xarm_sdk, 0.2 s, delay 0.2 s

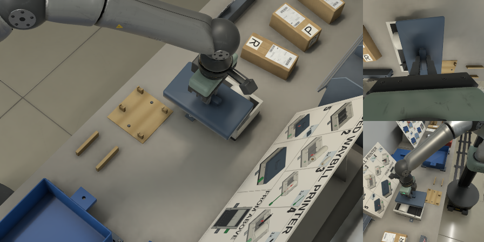R 528 -442 117, 6 4 -100, -100 -3 -6, 15. Base. Camera -92 -783 1245, 41 27 -87, 62 -78 5
arm.set_servo_cartesian([528.4, -442.0, 116.9, -176.6, 2.1, -88.2])
arm.set_gripper_position(116)
base.move(0.0, 0.0, 0.0)

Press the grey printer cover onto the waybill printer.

arm.set_servo_cartesian([531.0, -440.6, 116.8, -176.5, 2.1, -89.6])
arm.set_gripper_position(0)
